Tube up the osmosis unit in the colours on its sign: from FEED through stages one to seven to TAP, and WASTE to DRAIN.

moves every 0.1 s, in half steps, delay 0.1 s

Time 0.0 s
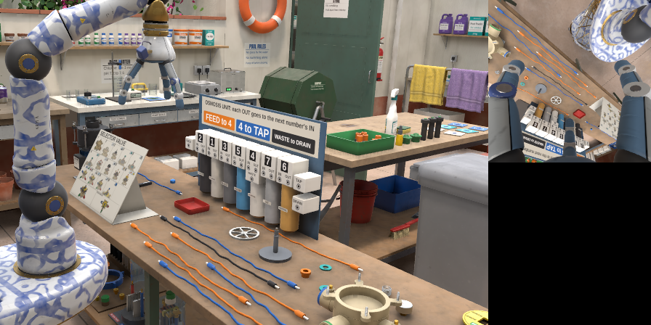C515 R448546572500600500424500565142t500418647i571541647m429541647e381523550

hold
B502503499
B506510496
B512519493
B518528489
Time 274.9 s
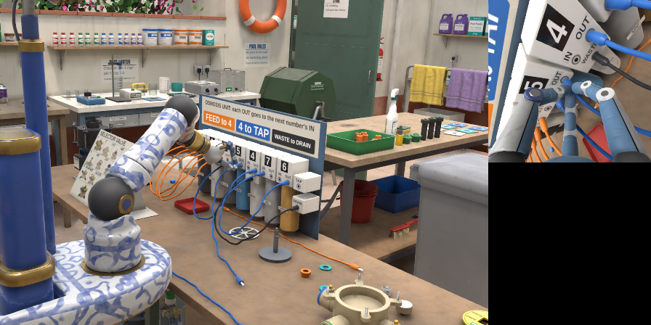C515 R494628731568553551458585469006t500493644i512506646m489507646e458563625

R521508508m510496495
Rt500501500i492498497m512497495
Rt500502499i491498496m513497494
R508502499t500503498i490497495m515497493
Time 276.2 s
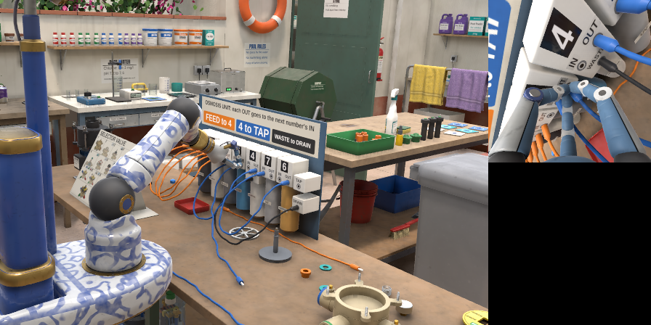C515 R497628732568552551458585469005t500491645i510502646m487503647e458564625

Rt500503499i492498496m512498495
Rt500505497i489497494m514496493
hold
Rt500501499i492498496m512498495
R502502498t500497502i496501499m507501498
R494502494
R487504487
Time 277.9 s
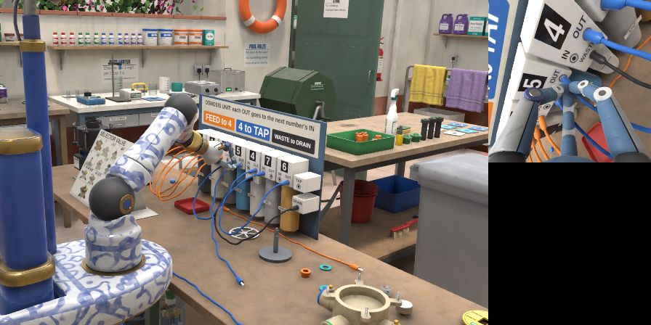C515 R492629729569552550458585469003t500491645i509502646m491503646e457561624

R500502498504498494500t500496500i500503499m500502499
R500502498507498488500t500491501i506506500m494505500
R500502500509498487500t500490502i508506502m493506501
R498504500511498487500i507505502m492506502
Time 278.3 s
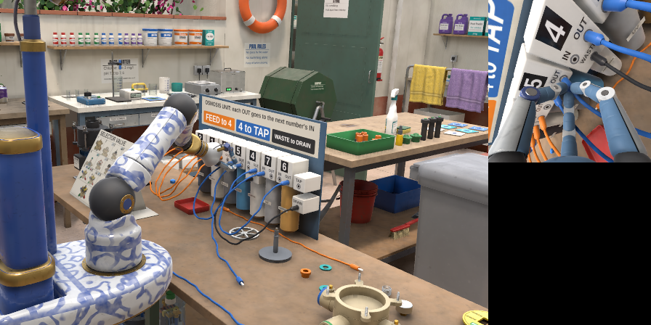C515 R492629729572545553464589473015t500484646i513507645m487507646e456561625

R496508498511496487500m496503501
R496510498509496489500
R494510498507498492500
R494508498504500494500m499502500
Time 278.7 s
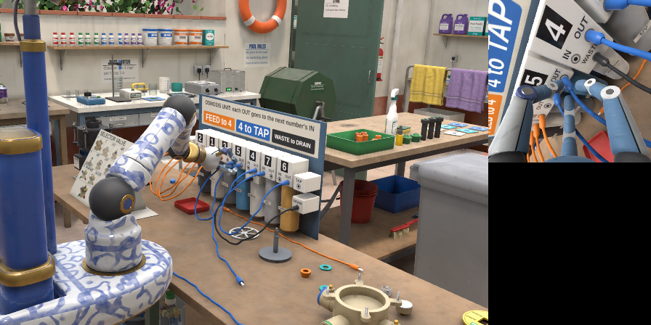C515 R492631729573536558472593478022t500481647i516510647m484509646e455562626

hold
hold
hold
hold
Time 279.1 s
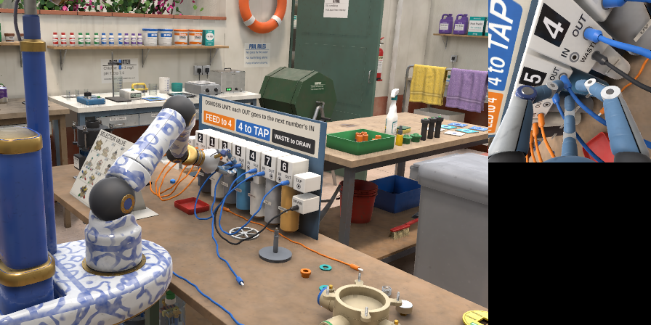C515 R491631729574534558473594479022t500481647i516510647m483510646e455563626

R504500502t500502500i499499500
R506500504498498500500t500505500i496497500m503498501
R506500504t500505500m503498500
R504500502500500500500t500505500i495497500m504497500
R504500502t500501500i495497500m505497500
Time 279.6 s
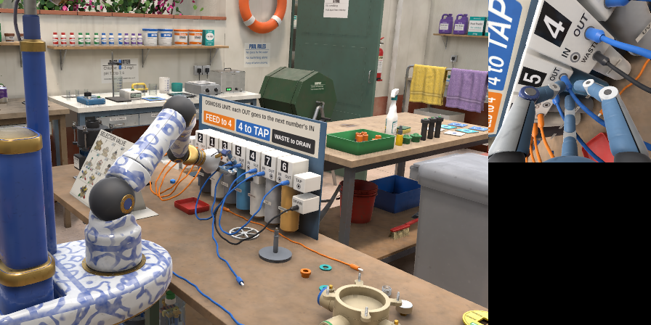C515 R492631729574535558473594478015t500485647i513507647m486509647e455563626

Ri495497500m504497500
R504500502i497499500m505497500
R502498502i500500499m505497500
R504496502t500502499i497498499m501499499
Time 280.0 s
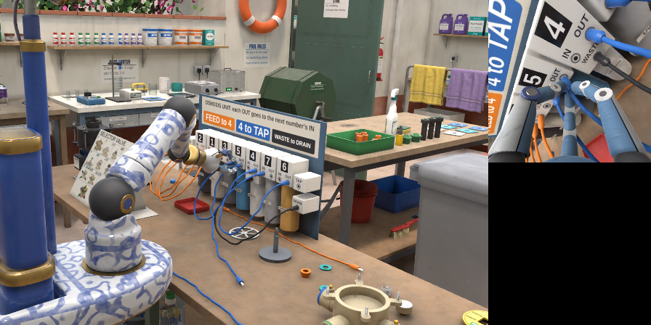C515 R492631729574534558473594478010t500485647i510506648m490506647e455563626

R506496502t500510496i487492493m511493493
R510496505t500517491i477487485m520488485
R514496507t500521487i472483478m526484479
R518498507t500520488
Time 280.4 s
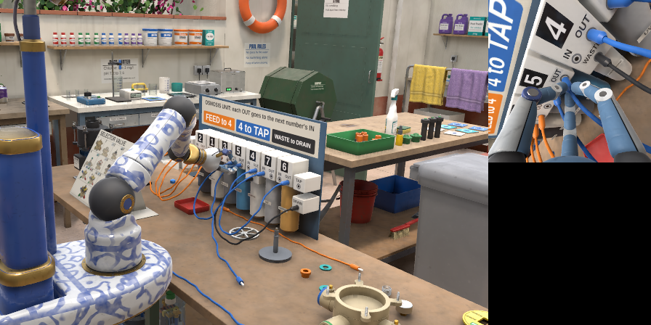C515 R492630730574535558473594478006t500489646i509506647m491506646e455563626

R521498510i473483479m525484480
R525500512t500516491i476485482m522486483
R529500512t500517490i475484481m523485482
R531500514i474483481m524484482
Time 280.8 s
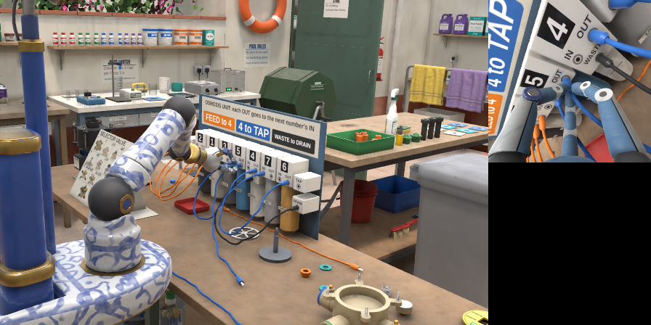C515 R493630730573535558473594478006t500490645i509507646m491507646e456564626

R531502514t500518489i473483479m525484480
R533500512
R537500515
R537502515
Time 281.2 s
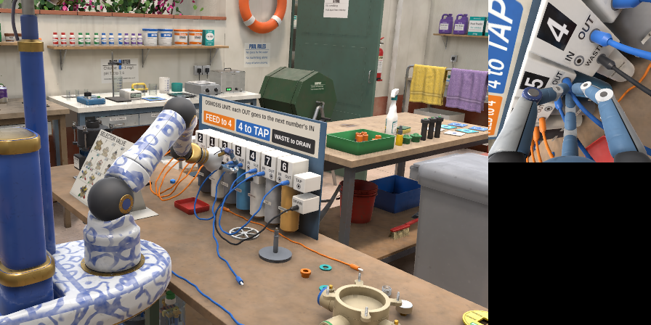C515 R494630731573535559473594478006t500491644i509508646m491508646e456564626

hold
hold
R520502507
R504502500t500516491i474481481m525483482
R498502498t500511494i481486487m519487488
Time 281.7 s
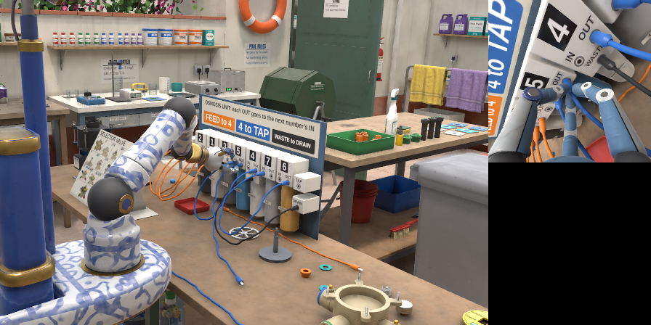C515 R494630731573535558473594478006t500491644i508508646m491508645e456563626

R496500498t500501499i495494496m506495496
R494492496t500494501i505501500m496501500
R493484489t500493501i507502500m495502500
R488476479496502500500t500494502i507502501m495502501
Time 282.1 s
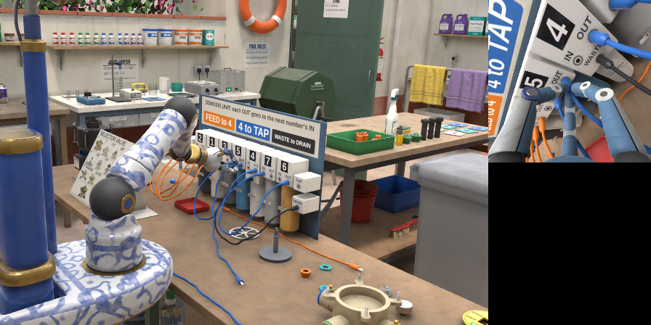C515 R493629730574535558473594478011t500486645i510507646m488507646e455562625

R485474465492502499500t500498501i504501501m496502501
R484474445486504499500i501500500m499501500
R484474423478506498500
R483478400470508498500
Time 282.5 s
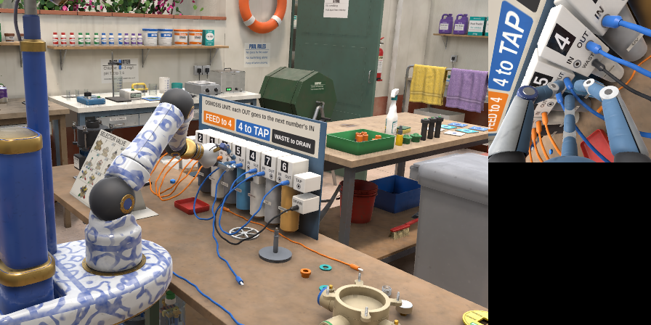C515 R490624721575538554473592472019t500483647i515508647m485509647e453553619

R482486386466510499500
R487496381462510501500
R489504381460512503500
R493512381458514505500
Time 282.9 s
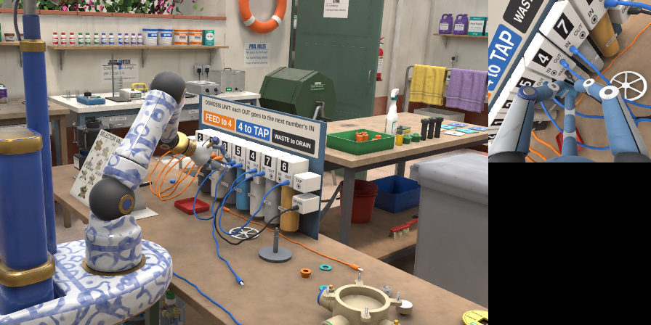C515 R486622697578549539472583452019t500483647i515508646m485509646e448541607

R495518383457514507500
R498524386457514511500
R500530388457514513500
R504538390457516515500
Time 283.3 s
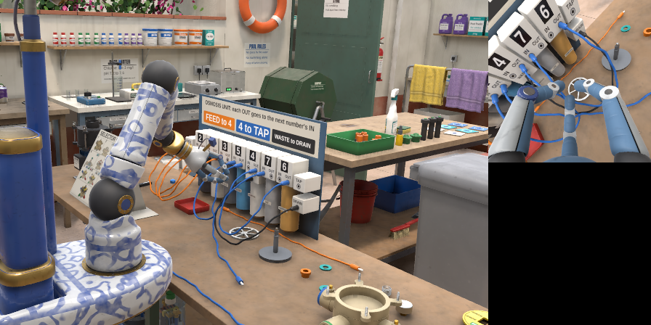C515 R486627671577561516463564433019t500483647i515508646m485509646e445535599

R506542394457516515500
R510546396457516517500
R511550401456518521500
R515554405456518523500e545522509
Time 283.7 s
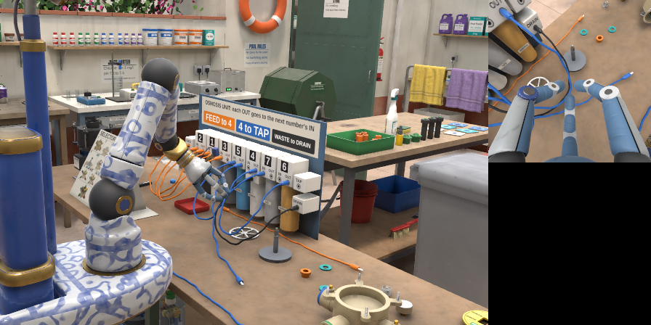C515 R487636648571570488450537422019t500483647i515508646m485509646e448536598

R519558409458518523500
R520562413458518525500
R522564419458518527500
R526566426460518527500
